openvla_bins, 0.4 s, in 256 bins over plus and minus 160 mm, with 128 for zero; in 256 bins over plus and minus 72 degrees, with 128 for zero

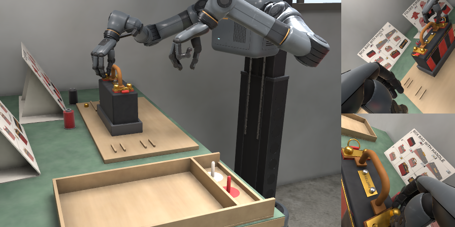R -256 -159 1477, 0 94 33, -58 26 -77, 11, tips 16 33 123, 25 62 125, 6 59 125, -13 40 61. L 48 -152 1171, 0 95 32, 100 -1 3, 22, tips 17 -27 124, 25 -66 125, 6 -66 125, -13 -41 66. Base. Camera 519, 1 -95 -32

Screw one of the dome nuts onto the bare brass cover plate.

129 128 128 127 175 145 0 128 126 128 128 128 128 128 128 129 128 129 125 128 128 128 128 128 128 60 128 128 128 128 128 128 128 128 128 128 128 128 128 128 128
